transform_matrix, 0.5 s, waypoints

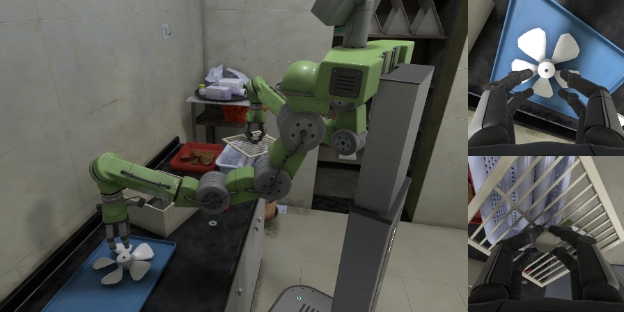R 506 -272 196, 0 0 -100, -87 -50 0, 6, tips 20 -10 145, 18 12 145, -18 8 145, -18 -10 145. L 517 492 114, -1 0 -100, -76 65 0, 42, tips 19 29 147, 18 -29 147, -18 -29 147, -18 29 146. Base. Camera -237 934 788, 53 -73 -43, -81 -58 0
right matrix: 0.498 -0.867 -0.003 0.506 -0.867 -0.498 0.002 -0.272 -0.003 0.002 -1.000 0.196; gripper: 0.006; thumb: 0.020 -0.010 0.145; index: 0.018 0.012 0.145; middle: -0.018 0.008 0.145; ring: -0.018 -0.010 0.145
left matrix: -0.651 -0.759 -0.007 0.517 -0.759 0.651 -0.002 0.492 0.006 0.004 -1.000 0.114; gripper: 0.042; thumb: 0.019 0.029 0.147; index: 0.018 -0.029 0.147; middle: -0.018 -0.029 0.147; ring: -0.018 0.029 0.146
base: 0.000 0.000 0.000

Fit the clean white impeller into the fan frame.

right matrix: 0.498 -0.867 -0.003 0.506 -0.867 -0.498 0.001 -0.272 -0.002 0.002 -1.000 0.196; gripper: 0.000; thumb: 0.015 0.014 0.131; index: 0.023 -0.029 0.113; middle: -0.013 -0.028 0.116; ring: -0.012 0.025 0.123
left matrix: -0.561 -0.828 0.000 0.517 -0.828 0.561 0.004 0.493 -0.003 0.002 -1.000 0.047; gripper: 0.043; index: 0.018 -0.028 0.147
